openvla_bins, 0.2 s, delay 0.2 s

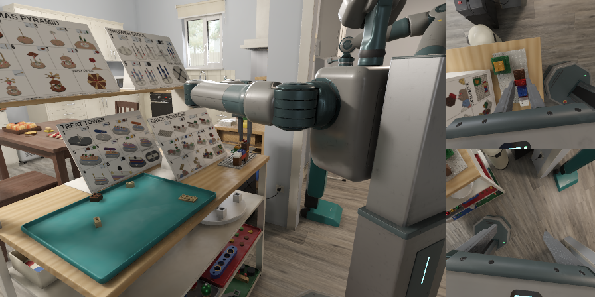R 584 -233 1244, 1 96 29, 91 -13 40, 128. L 113 -48 1292, 2 95 32, 88 13 -45, 31. Base. Camera 458, -1 -95 -30

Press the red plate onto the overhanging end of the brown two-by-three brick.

128 128 128 128 128 128 255 133 127 136 130 128 127 43 128 128 128
